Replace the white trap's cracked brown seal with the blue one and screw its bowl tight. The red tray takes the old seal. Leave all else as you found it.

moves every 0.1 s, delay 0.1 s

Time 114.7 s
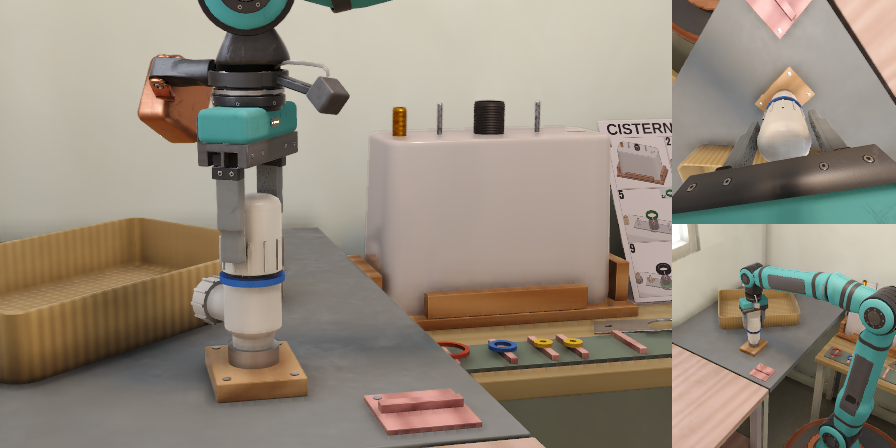C511 R481550474500600500476500403066

R501501500500427500500
R501501500499427500500
R501500500499427500500
R501500500499427500500
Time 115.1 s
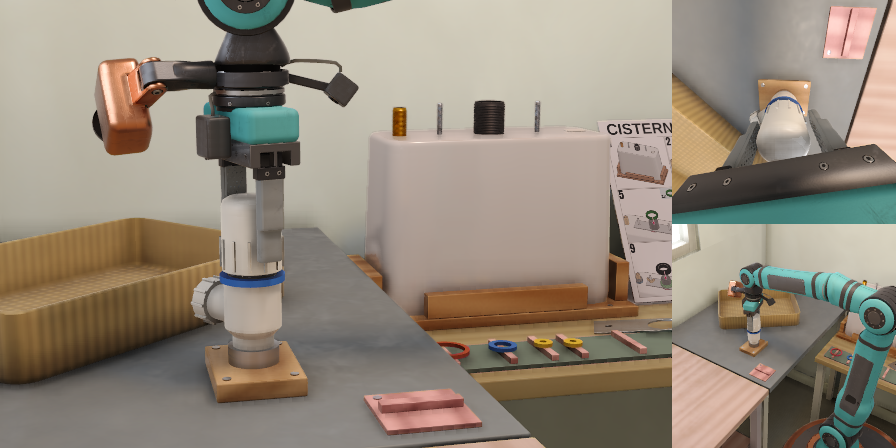C511 R481550474500600500555500416066

R501500500500426500500
R501500500500426500500
R500500500500426500500
R500500501499427500500
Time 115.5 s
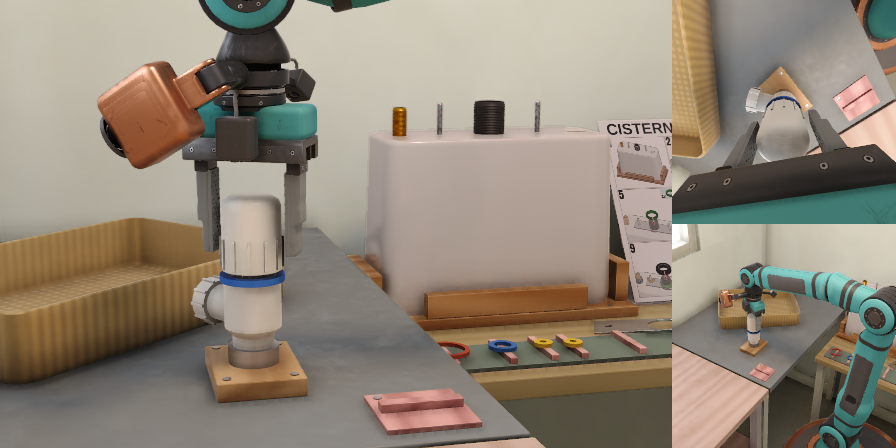C511 R481550474500600500599500485066

R500500501499428500500
R501501501500435500500
R501501500500444500500
R501501500500463500500
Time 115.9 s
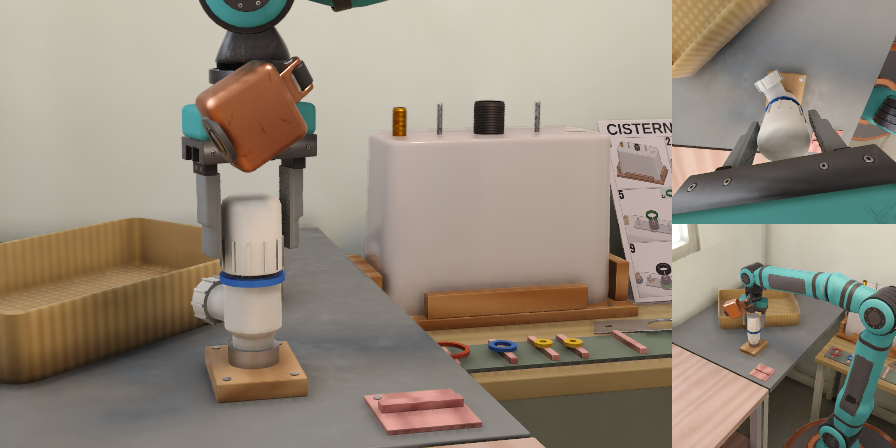C511 R481550474500600500581500559066

R501500500500483500486
R501500500500508500500
R501500500500530500500
R501500500500550500500
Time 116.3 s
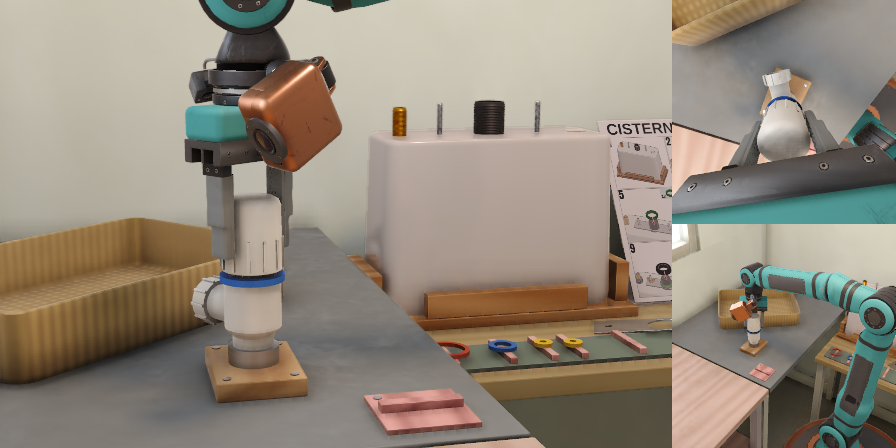C511 R481550474500600500570500572056

R501500500500563500500
R501500500500570500500
R501500500500572500500
R501500500500573500500
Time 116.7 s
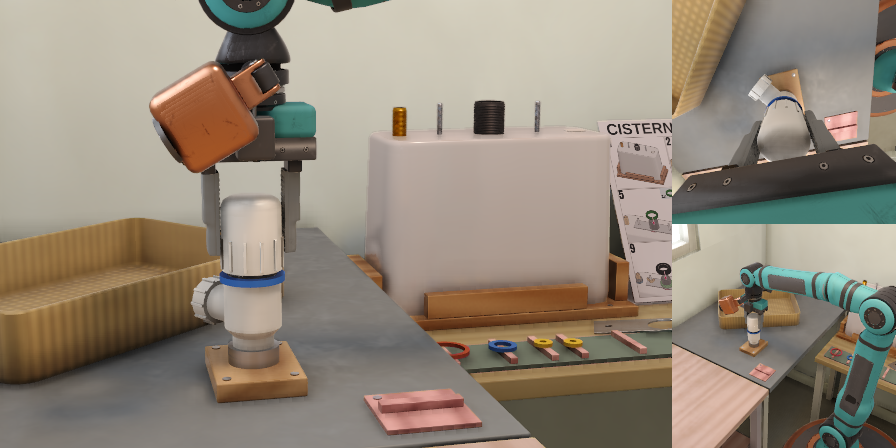C511 R481550474500600500599500511056

R501501500500573500500
R501501500500573500500
R501500500500573500500
R501500500500573500500
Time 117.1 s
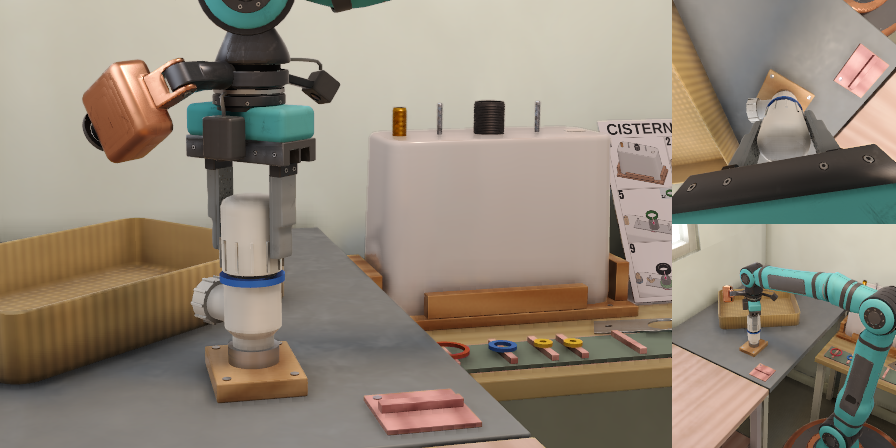C511 R481550474500600500575500434056

R501500500500574500500
R501500500500574500500
R501501500500574500500
R501501500500573500500
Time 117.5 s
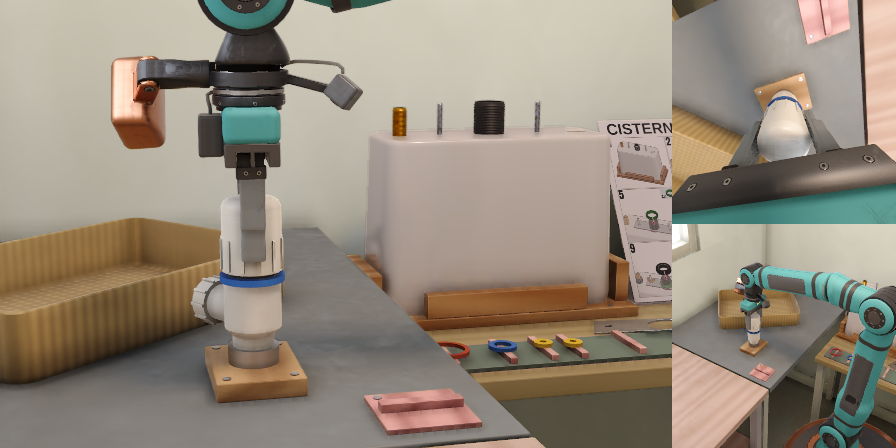C511 R481550474500600500502500400056

R501500500500573500500
R501500500500573500500
R501500500500574500500
R501500500500574500500
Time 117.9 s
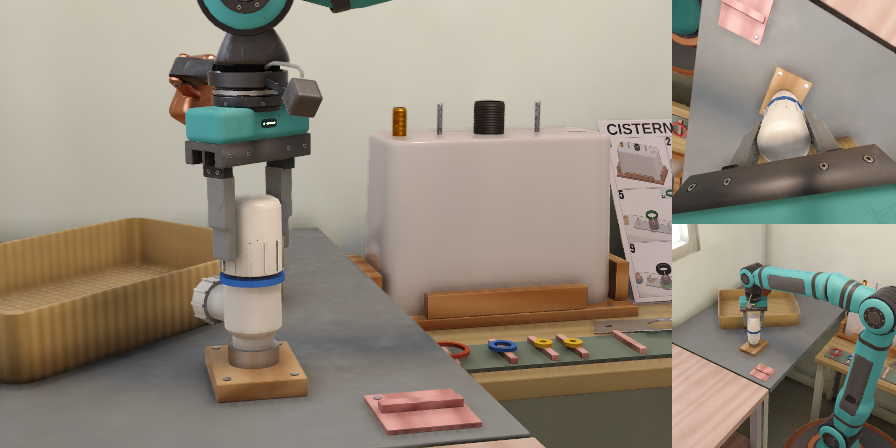C511 R481550474500600500428500431056

R501501500500574500500
R501501500500573500500
R501500500500572500500
R501500500500566500500
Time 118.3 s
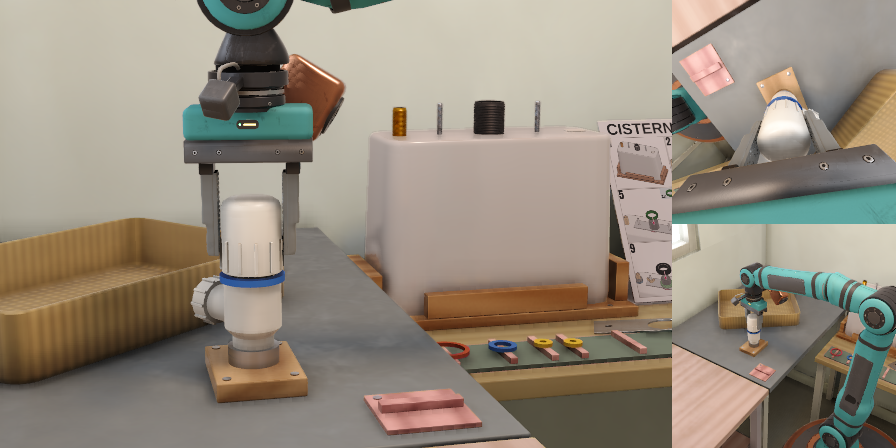C511 R481550474500600500400500507056

R501500500500556500500
R501500500500537500500
hold
R501500500500507500500
